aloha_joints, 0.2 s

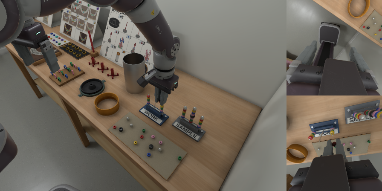R joints 27 54 20 69 0 38 -7, 490 -409 129, -1 0 -100, -34 -94 0, 13. L joints -40 24 7 110 0 39 40, 347 -53 293, 0 0 -100, 0 -100 0, 94. Torso joints 870. Base. Camera 50 -518 592, 66 27 -70, 37 -93 -1
[-0.703, 0.415, 0.130, 1.917, -0.002, 0.679, 0.704, 1.00, 0.471, 0.941, 0.345, 1.204, -0.008, 0.658, -0.122, 0.14, 0.870, 0.000, 0.000, 0.000]

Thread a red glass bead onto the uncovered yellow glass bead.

[-0.703, 0.414, 0.130, 1.919, -0.001, 0.678, 0.704, 1.00, 0.462, 0.989, 0.314, 1.141, -0.002, 0.695, -0.119, 0.11, 0.870, 0.000, 0.000, 0.000]
